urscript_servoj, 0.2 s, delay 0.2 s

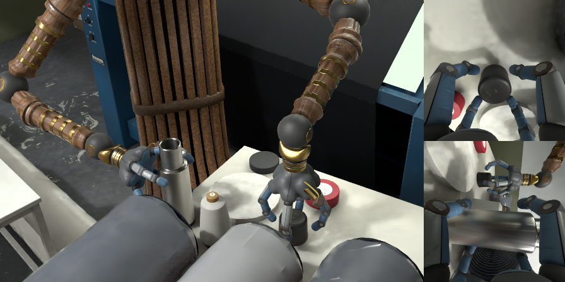R joints 90 49 -128 115 22 0 59, 628 -104 134, 71 69 -14, 56 -44 70, 139, tips 0 -79 179, 79 0 179, 0 79 179, -79 0 179. L joints 32 81 -110 77 -95 68 14, 771 185 58, 0 0 -100, 84 -55 0, 95, tips 0 58 179, 57 0 178, 0 -57 178, -57 0 178. Torso joints 483. Camera 1744 -166 1011, -82 13 -55, 20 98 -8
servoj([1.5649, 0.8516, -2.2295, 2.0086, 0.3864, -0.0040, 1.0377]) # right
rq_move(74) # right
set_thumb([0.000, -0.079, 0.179]) # right
set_index([0.079, 0.000, 0.179]) # right
set_middle([0.000, 0.079, 0.179]) # right
set_ring([-0.079, 0.000, 0.179]) # right
servoj([0.5553, 1.4097, -1.9132, 1.3353, -1.6605, 1.1954, 0.2445]) # left
rq_move(131) # left
set_thumb([0.000, 0.058, 0.179]) # left
set_index([0.057, 0.000, 0.178]) # left
set_middle([0.000, -0.057, 0.178]) # left
set_ring([-0.057, 0.000, 0.178]) # left
set_torso([0.483])

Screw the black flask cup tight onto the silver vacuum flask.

servoj([1.4792, 0.7864, -2.1613, 1.9504, 0.3836, -0.0391, 1.0295]) # right
rq_move(92) # right
set_thumb([0.000, -0.072, 0.179]) # right
set_index([0.071, 0.000, 0.179]) # right
set_middle([0.000, 0.071, 0.179]) # right
set_ring([-0.071, 0.000, 0.179]) # right
servoj([0.5544, 1.4018, -1.9187, 1.3290, -1.6669, 1.1867, 0.2435]) # left
rq_move(166) # left
set_thumb([0.000, 0.044, 0.178]) # left
set_index([0.042, 0.000, 0.179]) # left
set_middle([0.000, -0.042, 0.179]) # left
set_ring([-0.042, 0.000, 0.179]) # left
